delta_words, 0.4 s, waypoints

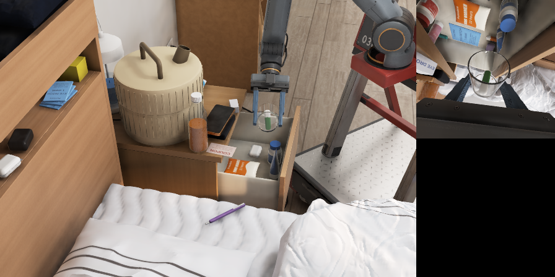R 167 1083 1470, -10 56 -82, 99 3 -10, 73. Camera 1638, -2 62 79, 100 3 0

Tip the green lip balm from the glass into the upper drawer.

R left 15 up 1 away 27 tipnear 20 cw 19 tipleft 5 close 10
